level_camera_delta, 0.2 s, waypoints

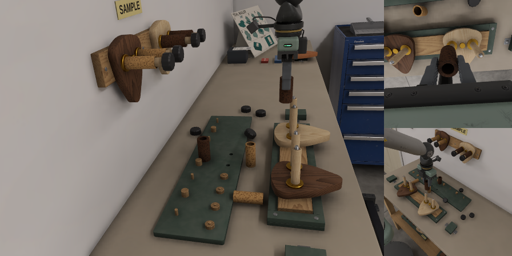R 223 270 812, -1 100 -1, 26 1 97, 33. Base. Camera 482, -4 42 91, 100 9 0

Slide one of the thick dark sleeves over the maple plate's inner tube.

R506496507501500499495 B500500500
